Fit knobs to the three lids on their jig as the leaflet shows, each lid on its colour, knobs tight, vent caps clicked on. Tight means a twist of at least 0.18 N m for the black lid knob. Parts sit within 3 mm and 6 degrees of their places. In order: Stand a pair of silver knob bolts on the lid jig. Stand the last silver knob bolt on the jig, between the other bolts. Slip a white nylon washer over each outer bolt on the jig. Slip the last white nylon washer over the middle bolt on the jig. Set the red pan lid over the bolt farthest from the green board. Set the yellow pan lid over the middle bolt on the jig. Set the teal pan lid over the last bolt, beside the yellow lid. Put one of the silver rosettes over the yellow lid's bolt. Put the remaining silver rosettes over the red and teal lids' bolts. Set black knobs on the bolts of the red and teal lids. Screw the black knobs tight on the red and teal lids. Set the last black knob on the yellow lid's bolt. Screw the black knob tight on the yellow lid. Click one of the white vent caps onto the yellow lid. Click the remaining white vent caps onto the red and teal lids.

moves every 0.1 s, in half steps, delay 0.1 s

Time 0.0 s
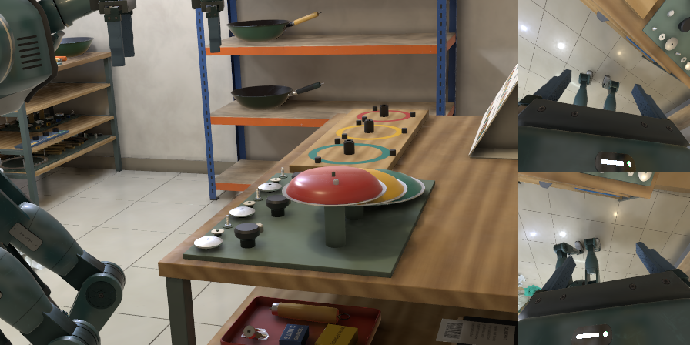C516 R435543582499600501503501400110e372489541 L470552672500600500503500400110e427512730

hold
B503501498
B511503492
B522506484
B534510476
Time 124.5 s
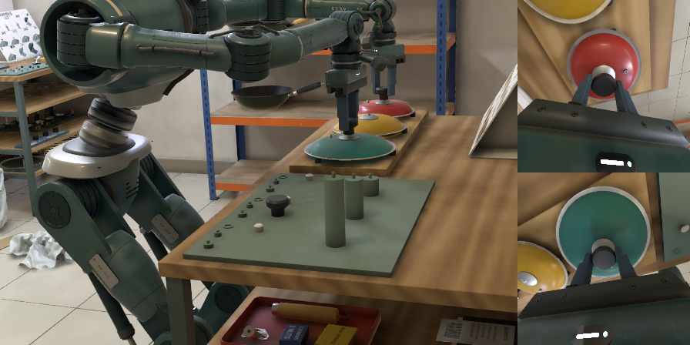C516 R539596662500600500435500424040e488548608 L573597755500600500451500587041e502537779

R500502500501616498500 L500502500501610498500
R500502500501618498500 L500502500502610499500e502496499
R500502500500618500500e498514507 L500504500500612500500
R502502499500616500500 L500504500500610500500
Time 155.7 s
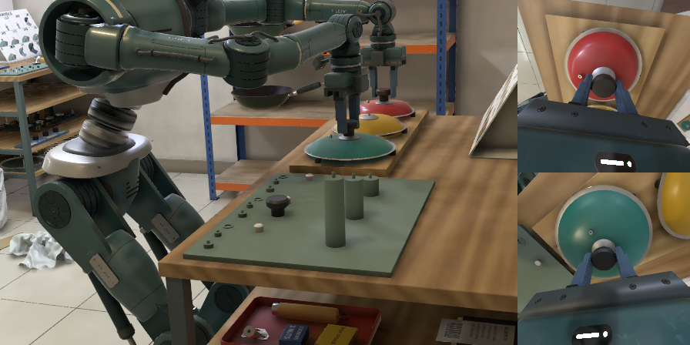C516 R539598663501600500561499579040e488550608 L573599754501600500588499452040e502539779

L500518500501510502500
hold
L500518500501506502500
hold
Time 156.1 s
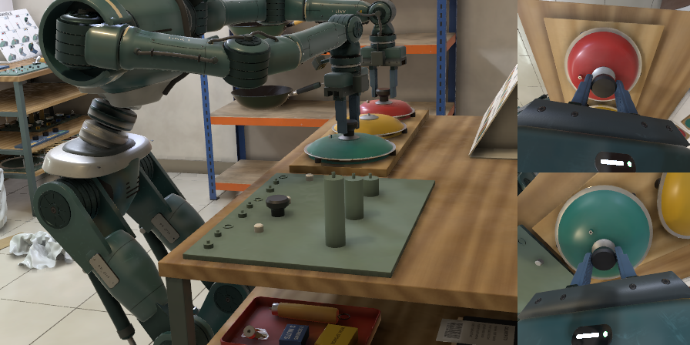C516 R539598663501600500561499579040e488550608 L573599754501600500586499449040e502539779

hold
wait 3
R502516499501534502500 L500518500501524502500
R502516499501562502500 L500518500501540502500
R502516499500550500500 L500518500500532500500
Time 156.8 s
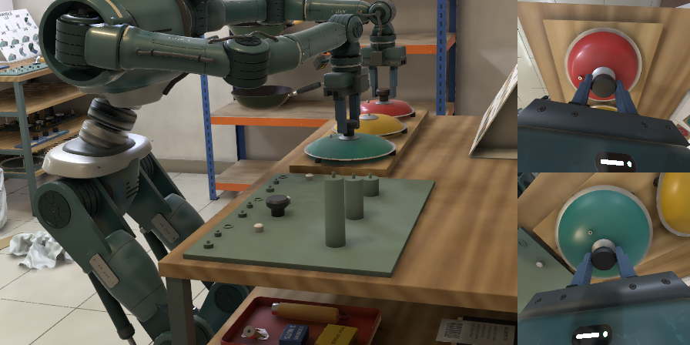C516 R539598663501600500572499569040e488550608 L573599754500600500581499441040e502539779

hold
R501516498499508502500
hold
hold
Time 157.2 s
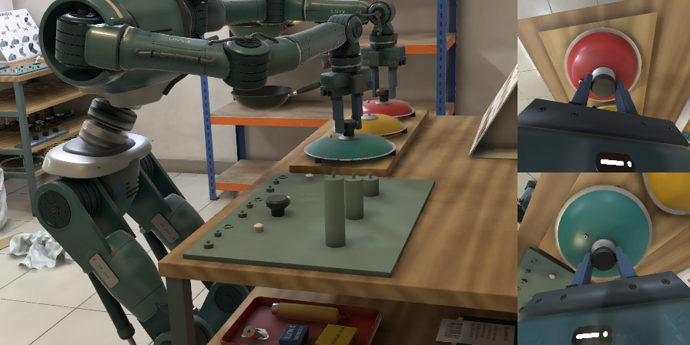C516 R539598663501600500581499558040e488551608 L573599754501600499576499434040e502539779

R501510498 L500512500
R501506498501504502514 L500506500501504502514
R499504498 L500504500
hold
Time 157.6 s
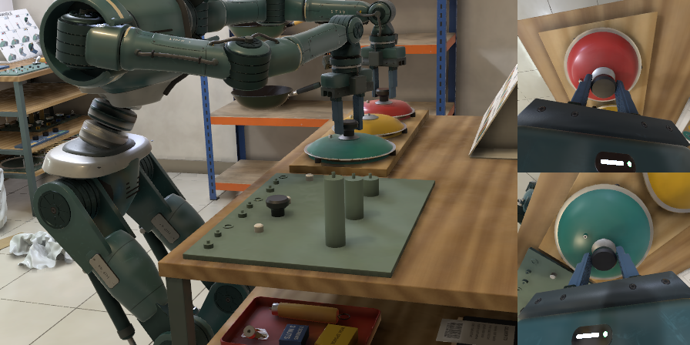C516 R539598662500600500582500557054e487551608 L573600754501600500575499434051e502539779

hold
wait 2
R500498500 L500498500
R500490500 L498488501
R500478500 L498472499
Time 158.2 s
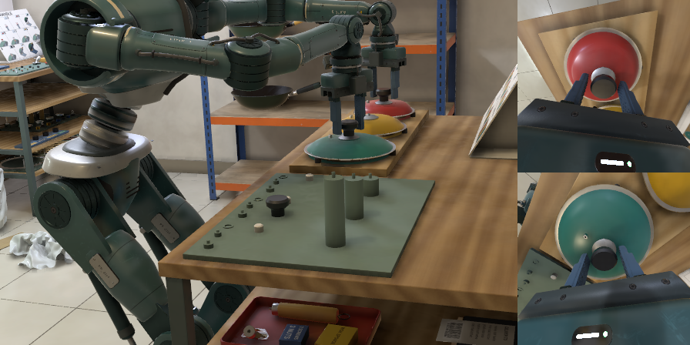C516 R539598662500600500582500557054e488550608 L573599754500600500574500433054e502539779

R499462496500496500500 L495454489500502500500
R495450489500488500500 L489444472500506500500
R479452465500468500500e500466450 L475458437502514499500
R463462440500444500476 L461478405502520501503
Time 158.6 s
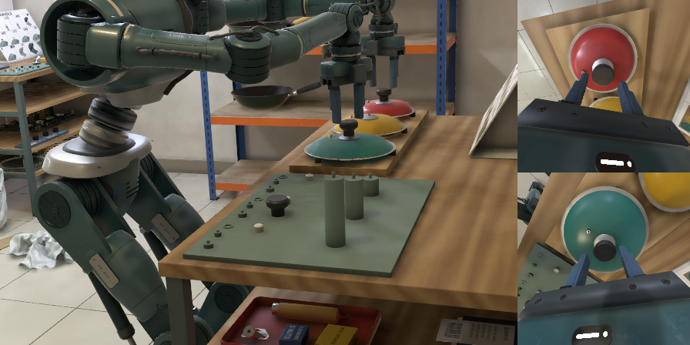C516 R538589661500600500578500562054e488545603 L571589750501600500572499431054e502537779

R451482421498430501500 L453492385501524502500
R447496416499422502500 L449498380500526500500
R447502414499418502500e466486400 L449502380500526500500e532496474
R447504414501420502500e458484402 L450502381498526501500
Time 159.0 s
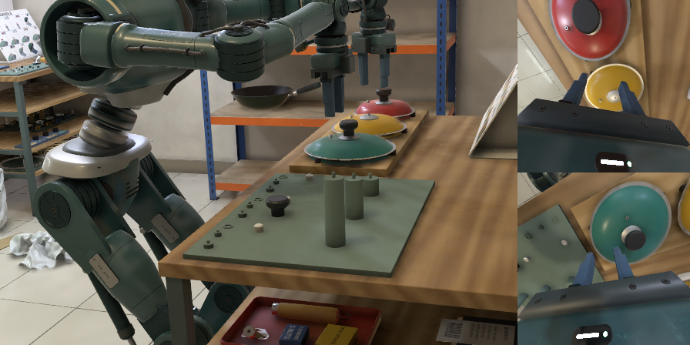C516 R528585644501600500536500593030e482543582 L561587726501600501558500419057e506537775

R444504412501420502500 L449502378499526502500
R444504412499418502500 L449502378501526502500
R444502412499418502500 L450500377500526500500
R445502414499420502500 L452500381498526501500
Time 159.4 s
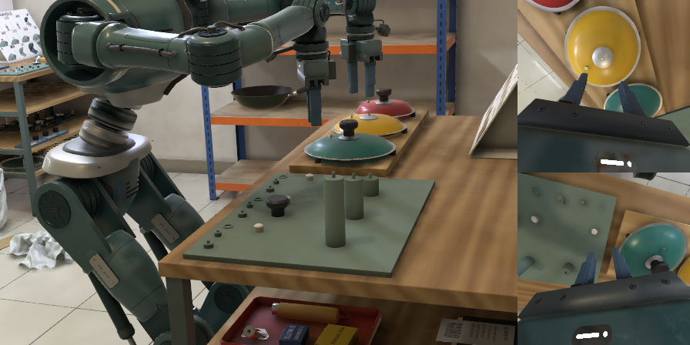C516 R516586626501600500477500597030e471542563 L550588699500600501542501409057e516536763

R445502414499420502500 L449500380498526501500
R447504414501420502500 L449500378500526500500e547498406
R446502412501418502500 L450500377500526500500e540494398
R447502414498420501500 L451500379500526500500e533494394
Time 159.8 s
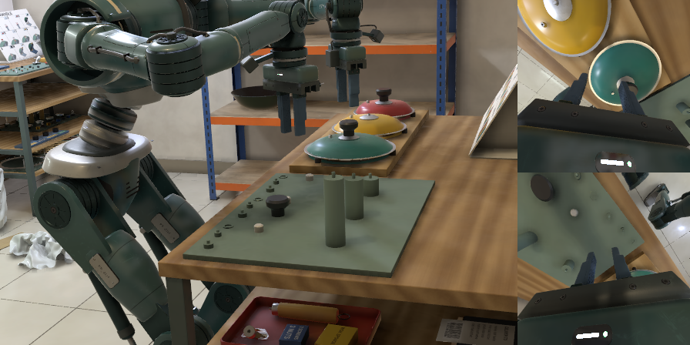C516 R504586607500600500427500568030e454543548 L539588673500600501523501403057e526536743

R447502414498420501500 L449500380498526501500
R447502414499418502500 L449500380498528501500
R445502414501418502500 L451500379500526500500
R445502414501418502500 L451502379500526500500
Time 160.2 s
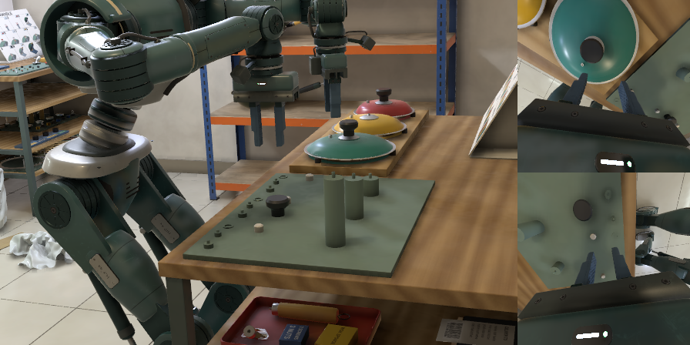C516 R493586589500600500401500514030e434542539 L528587647500600500503500400057e529536718

R447502414498420501500 L451502379498526501500
R447502414498420501500 L449504380498526501500
R447502414499418502500 L449510380498526501500
R447504416499420502500 L452518383499526498500
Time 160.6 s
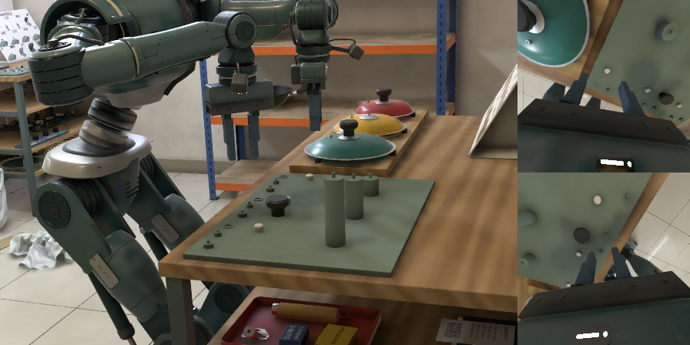C516 R481587570500600500410500456030e412540535 L517588621500600501484501401057e524536692

R451506421500424500500 L457532392499524498500
R453508426500430500500 L464544407498520501500
R461510439499442502500 L476554434498514501500
R471512452499454502500 L488554462498508499500
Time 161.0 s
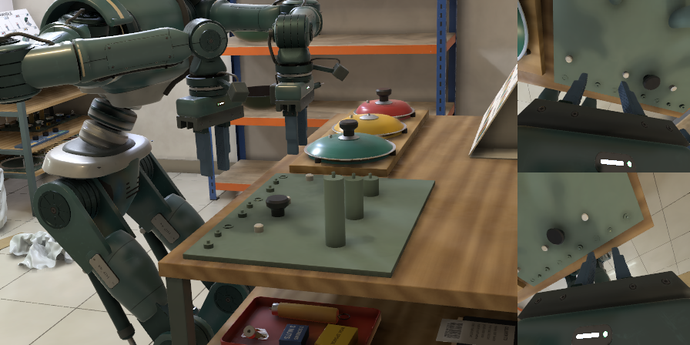C516 R471588554500600500445500416030e396538537 L508596599499600501468501405057e513540672

R483512472500472500500 L497542484
R491510484500486500500 L500528494
R496506495498494501500
L502504499
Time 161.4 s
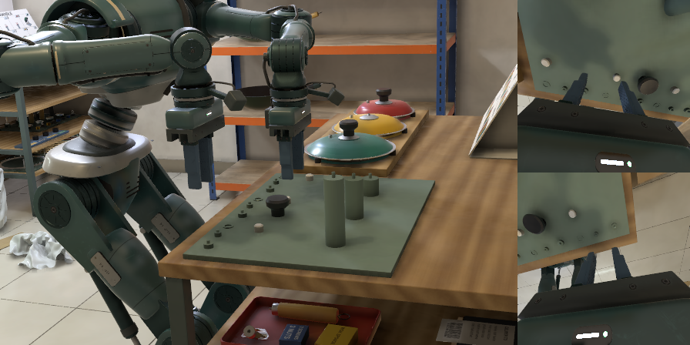C516 R467590548500600500461500408030e393537537 L507603596500600500466500406057e511543670

hold
hold
R500500500 B500498500
B500492500
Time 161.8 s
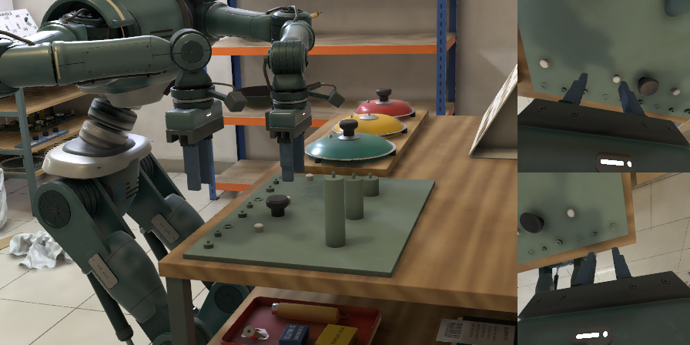C516 R467591548500600500462500408030e393537537 L507603596500600500466500406057e511543670

B501485500
B501477500
B501472500
B501469500
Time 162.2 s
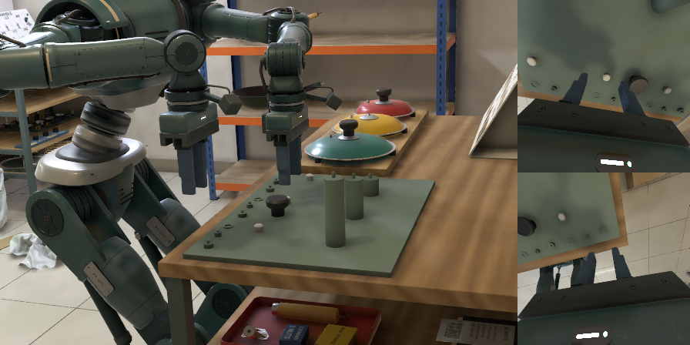C516 R464591540500600499462499408030e390537529 L504604587500600500466500406057e508543662

B501468499
B501470499
B501476500
B501482500
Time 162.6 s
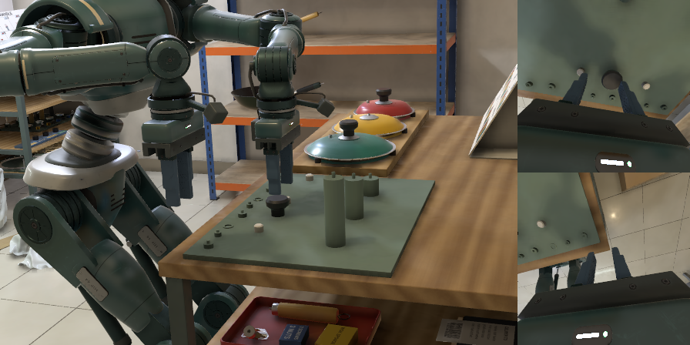C516 R460591527500600500461500408030e386537517 L500604575500600500466500406057e504543650

L501500502 B500490500
hold
hold
hold
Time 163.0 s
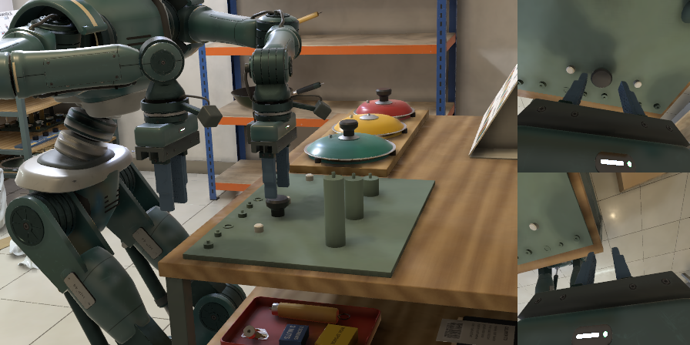C516 R459591525500600500461500408030e385537515 L499603573500600500466500406057e503543647

hold
hold
hold
hold
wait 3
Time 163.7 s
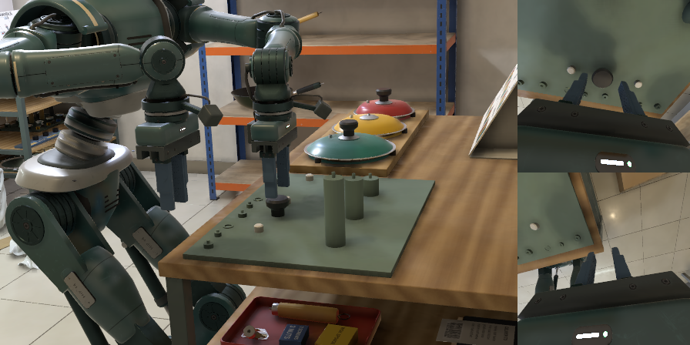C516 R459591525500600500461500408030e385537515 L499604573500600500466500406057e503543647

hold
L498506501
L499514502
L499524502
L499530502
L498528501
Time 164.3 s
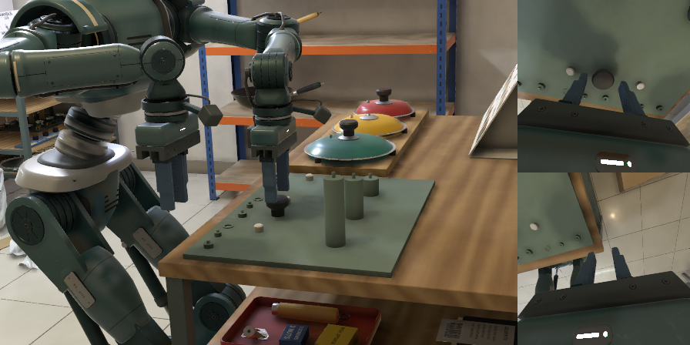C516 R459591525500600500461500408030e385537515 L499607573500600500466500406057e503546648

L498522501
L500512500
L500506500
L500502500
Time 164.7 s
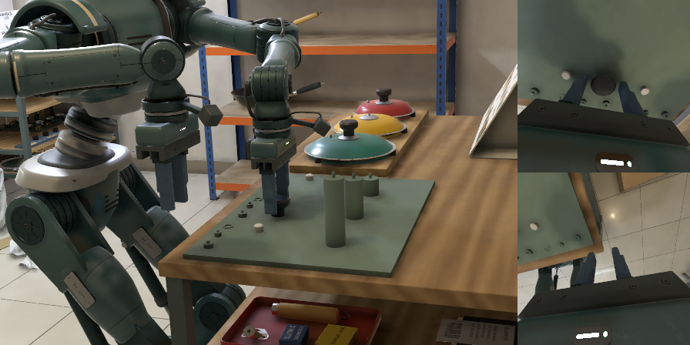C516 R459591525500600500461500408030e385537515 L499611573500600500466500406057e503547648

hold
L500500500500500500460
L500500500500500500460
L500500500500500500460
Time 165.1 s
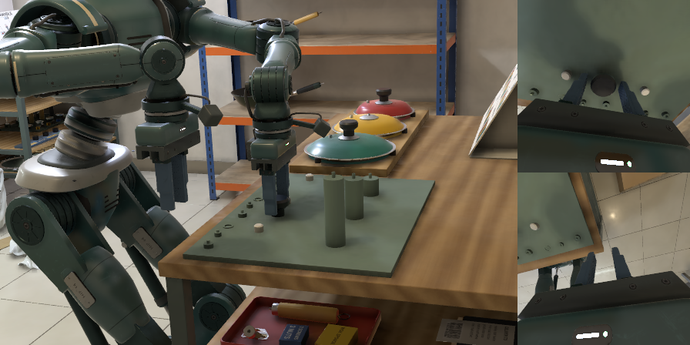C516 R459591525500600500461500408030e385537515 L499611573500600500466500406050e503547648

L500500500500500500460
L500500500500500500490
L500500500500500500490
L500500500500500500490
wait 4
L501488502
L501472502500498500500
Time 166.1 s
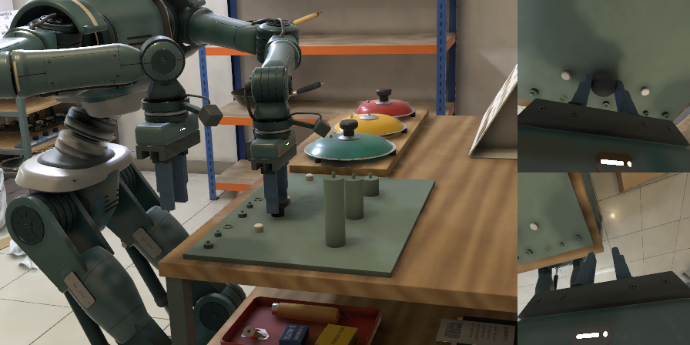C516 R459591525500600500461500408030e385537515 L499611573500600500466500406041e503547648

L504448507500494500500
L507432517501486502500
L515418537501468502500
L524412560500450500500
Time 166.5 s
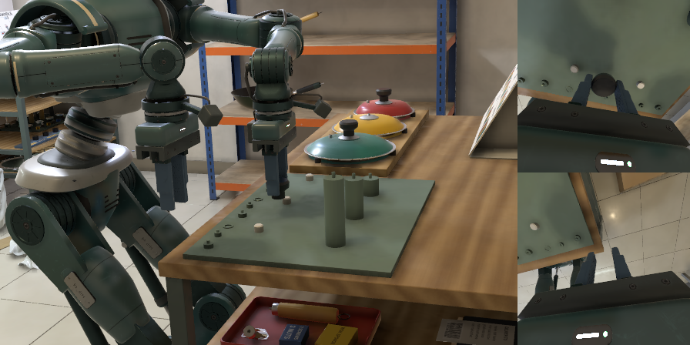C516 R459591525500600500461500408030e385537515 L500599576500600500474500403041e507540652

L534426584500430500500
L542444604501412502500
L547466613501402502500
L548482617502398501500
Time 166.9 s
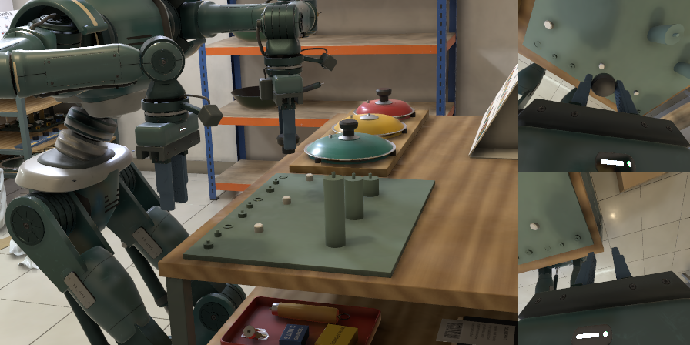C516 R459591525500600500461500408030e385537515 L508585595500600499529499404041e518534673

L548496617502400501500
L548500617501400502500
L546502618501400502500
L546502618502400501500
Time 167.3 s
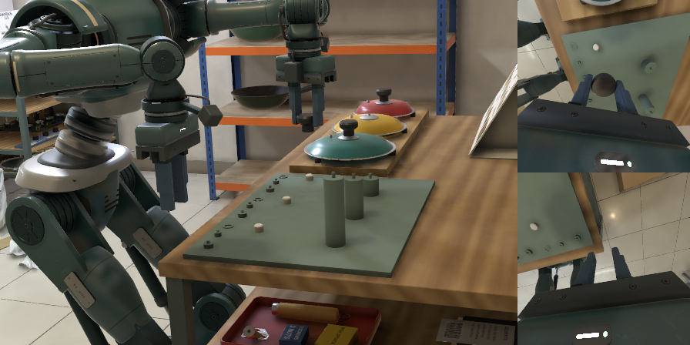C516 R459591525500600500461500408030e385537515 L518583620500600499586499449041e522534698

L548502617502400501500
L547502615500400500500
L547500615500400500500
L547500615501400502500
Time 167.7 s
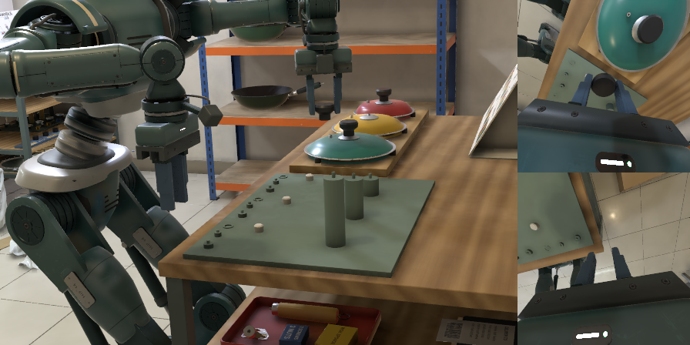C516 R459591525500600500461500408030e385537515 L528584645500600499598500520041e518535722

L547500615501400502500
L547500613502402499500
L547500615502400499500
L547502615501400502500
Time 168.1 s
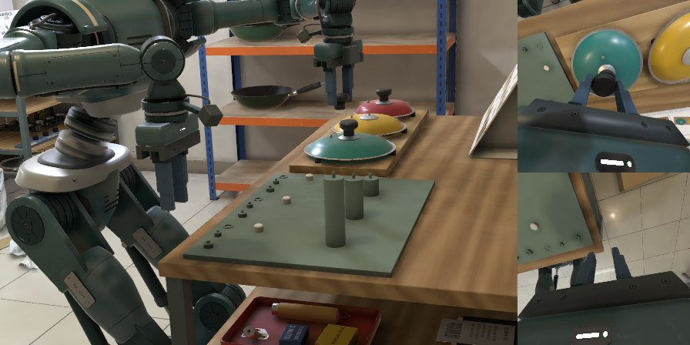C516 R459591525500600500461500408030e385537515 L538584669500600499558500582041e508536741

L547504615501400502500
L547508613502402499500
L544514606502408499500
L540520597500416500500
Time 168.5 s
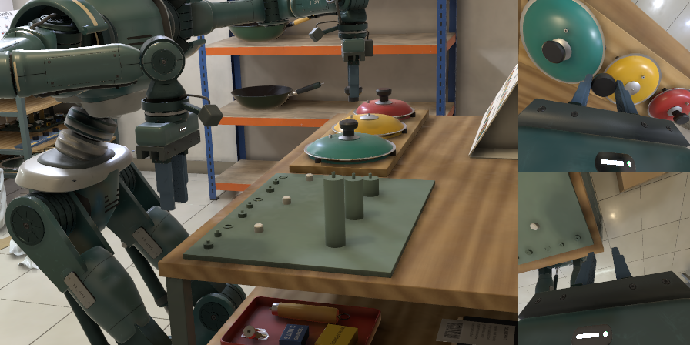C516 R459591525500600500461500408030e385537515 L548585694500600500488500599041e499537752

L531528576500434500500e476502524
L522534554500454500500e486500515
L513530529502474499500
L505522511502490499500
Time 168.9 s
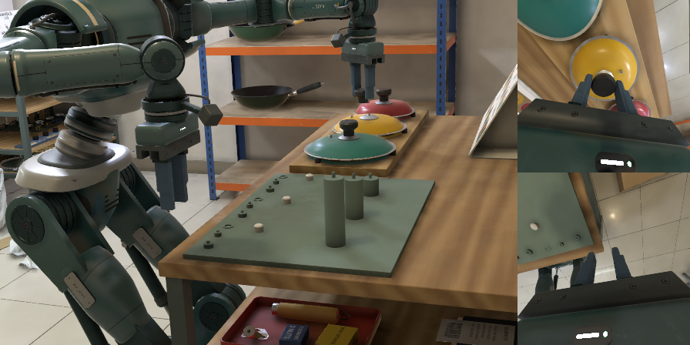C516 R459591525500600500461500408030e385537515 L554591709500600500446500584041e495537755

L502510501500498500500
hold
L500500500
hold
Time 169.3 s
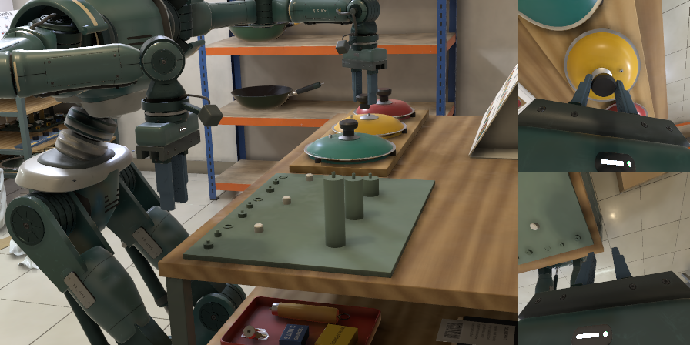C516 R459591525500600500461500408030e385537515 L555593710500600500445500583041e495538755

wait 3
L502502501
L507504504
L510508505
L510512505
L507510502
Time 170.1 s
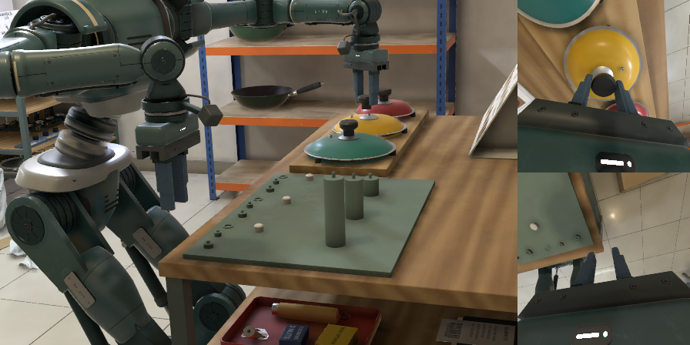C516 R459591525500600500461500408030e385537515 L556595711500600500445500583041e496538755

L504508501
L502508501
L502510499
L500508500
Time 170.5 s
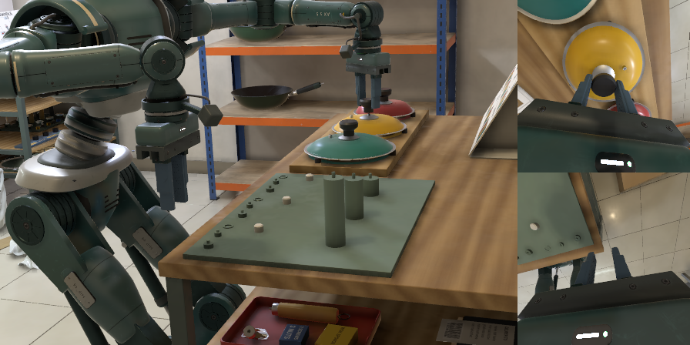C516 R459591525500600500461500408030e385537515 L557597711500600500445500583041e496539754

L500506500
hold
hold
L500502500500514500500
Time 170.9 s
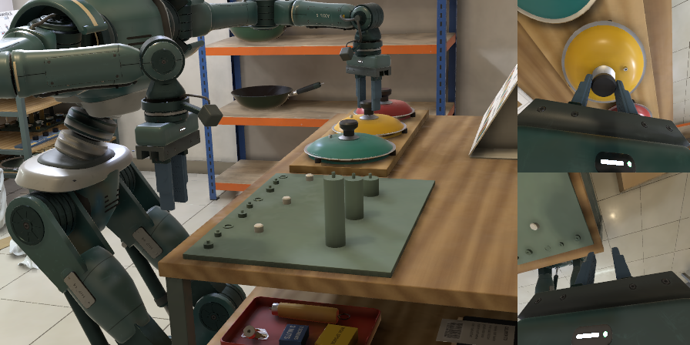C516 R459591525500600500461500408030e385537515 L557597711500600500445500583041e496539754

L500502500500532500500
L500502500499564498500
L500502500499594498500
L500502500500608500500
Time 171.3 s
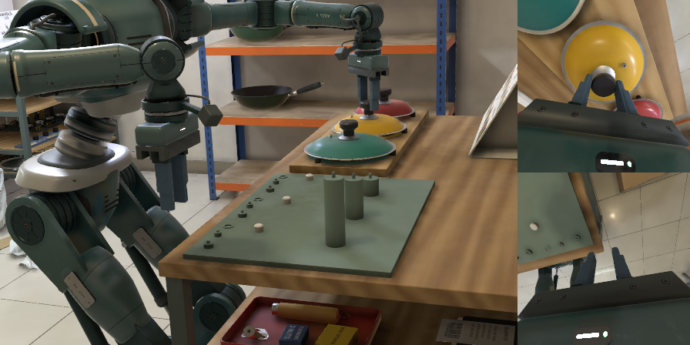C516 R459591525500600500461500408030e385537515 L557597711500600500476500597041e496539755

L500502500500610500500
L500502500500612500500
L500502500499612498500e499494502
L500502500499610498500
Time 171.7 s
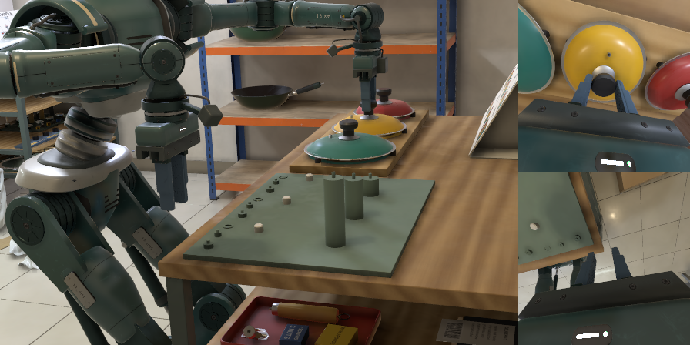C516 R459591525500600500461500408030e385537515 L557597711500600500555500584041e496539754

L500502500500612500500
L500502500502612499500
L500504500500610500500
L500504500500610500500
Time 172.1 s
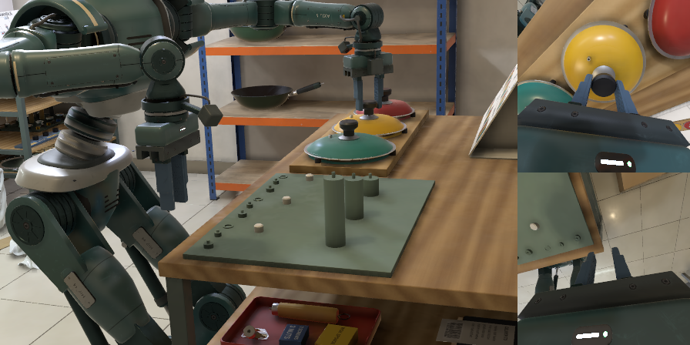C516 R459591525500600500461500408030e385537515 L557598711500600500599500517041e496539754

L500504500500612500500
L500504500499612498500e501492502
L500504500500610500500
L500502500500610500500
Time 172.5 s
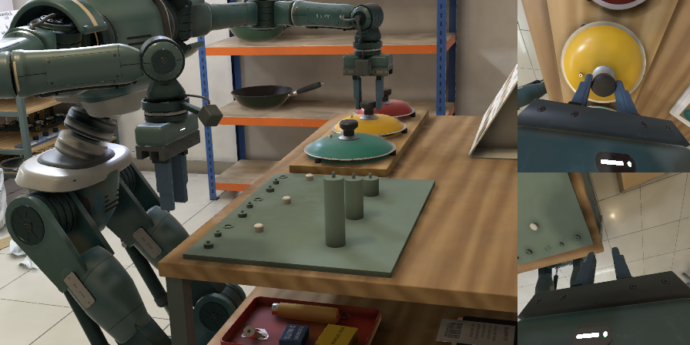C516 R459591525500600500461500408030e385538515 L557598711500600500579500439041e496538754

L500504500500610500500
L500504500499612498500
L500504500499612498500
L500504500500612500500
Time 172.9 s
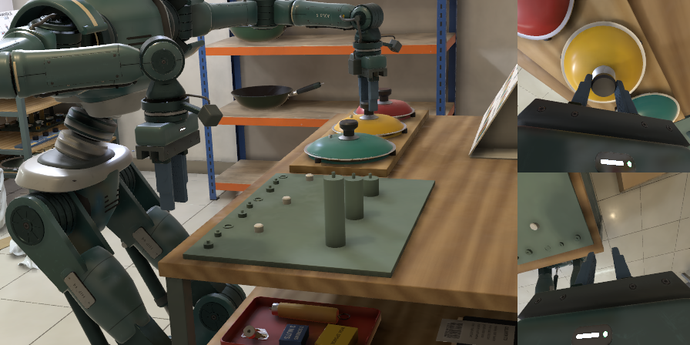C516 R459591525500600500461500408030e385538515 L557598711500600500509500400041e496539755

L500504500502604499500
L500504500500566500500
L500504500500524500500
hold
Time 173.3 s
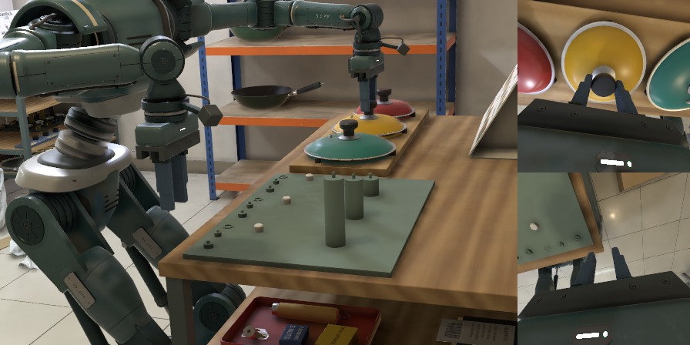C516 R459591525500600500461500408030e385538515 L557598711500600500451500413041e496539754

hold
L500500500500500500500
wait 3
L500502500500486500510
L500504500500466500500
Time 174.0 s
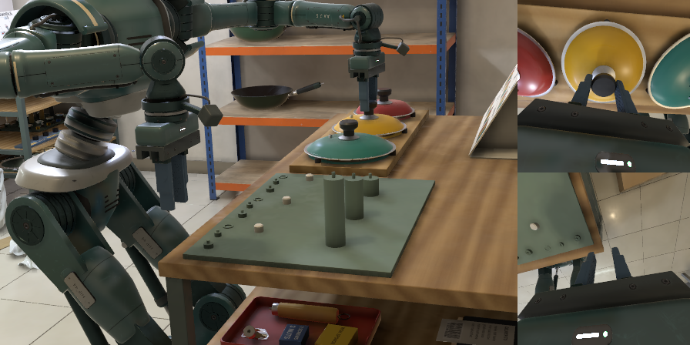C516 R459591525500600500461500408030e385538515 L557598711500600500452500412041e496539754

L502502499500434500500
L502500499498404501500
L500500500498392501500
L500500500501388502500
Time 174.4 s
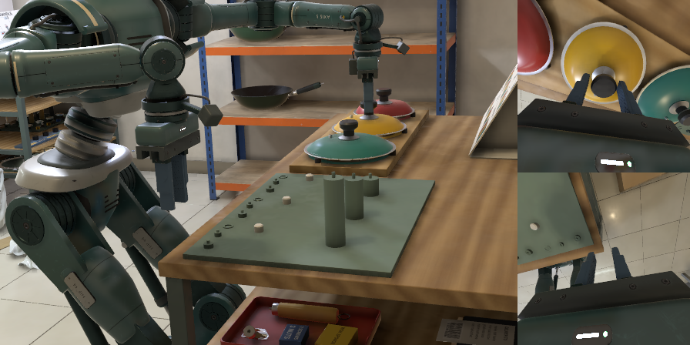C516 R459591525500600500461500408030e385538515 L557598711500600500504500400051e496540755

L500498500501388502500
L500498500500388500500
L499498502500388500500e499494502
L500500500500388500500
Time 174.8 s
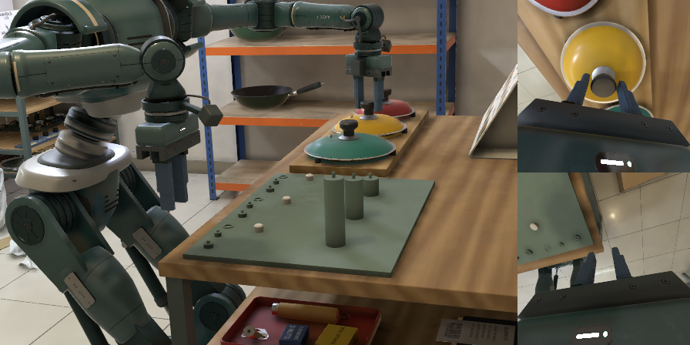C516 R459591525500600500461500408030e385538515 L557598711500600500577500436051e496539754

L500500500498388501500
L500500500498388501500
L500500500501388502500
L500500500501388502500
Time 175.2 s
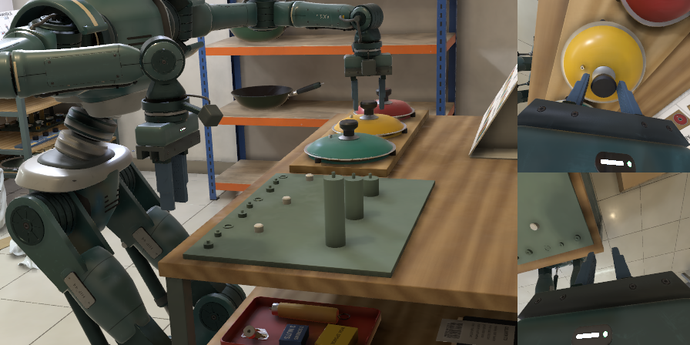C516 R459591525500600500461500408030e385538515 L557598711500600500599500514051e496540754

L500500500500388500500
L500500500500388500500e499492502
L500500500500388500500
L500500500500388500500
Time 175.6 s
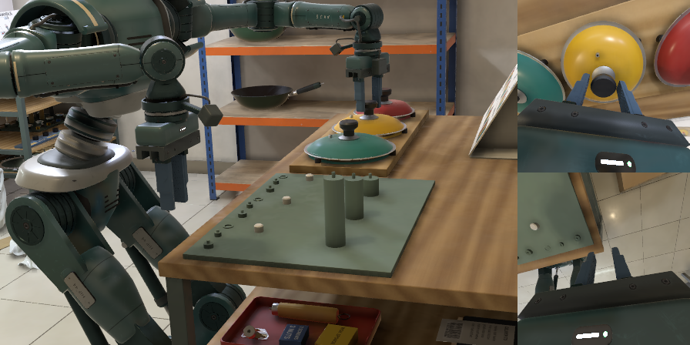C516 R459591525500600500461500408030e385537515 L557598711500600500557500582051e496539754

L500500500499386502500
L500500500499388502500
L500500500500388500500
L499500498500390500500
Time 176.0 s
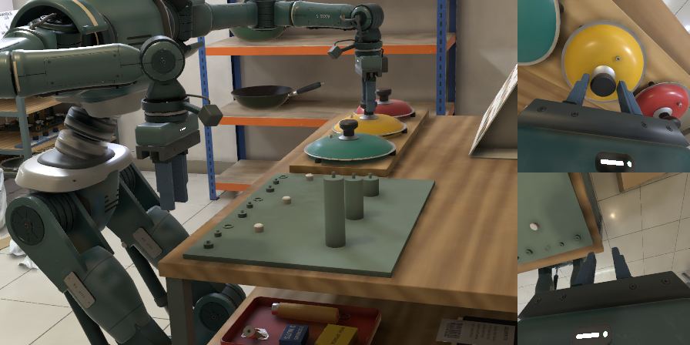C516 R459591525500600500461500408030e385537515 L557598711500600500477500597051e496540755

L500500500501388502500
L500500500501388502500
L500500500500388500500
L500500500500388500500e502496499
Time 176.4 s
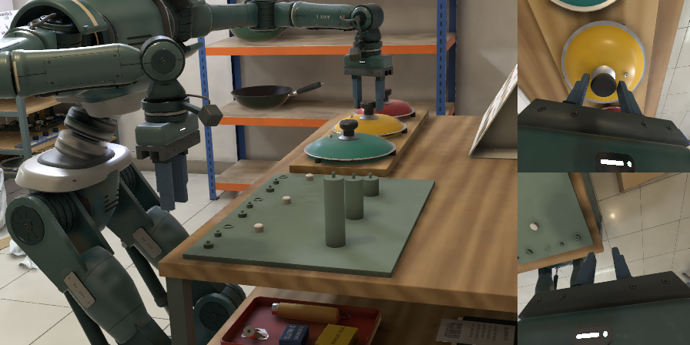C516 R459591525500600500461500408030e385537515 L557598711500600500413500550051e496540754

L500502500501388502500
L500500500499388502500
L500500500498386501500
L501500502500394500500
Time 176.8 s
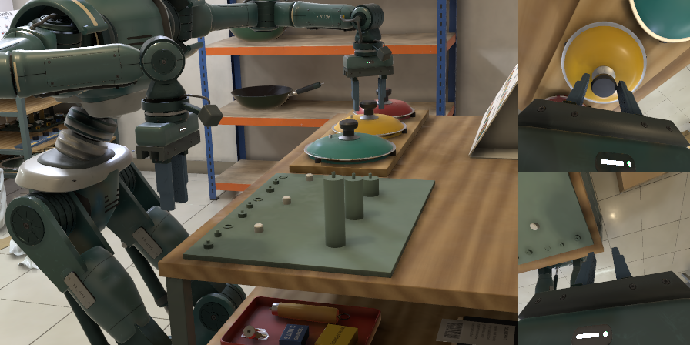C516 R459591525500600500461500408030e385538515 L557598711500600500405500469051e496540755

L500500500500434500500
hold
hold
hold
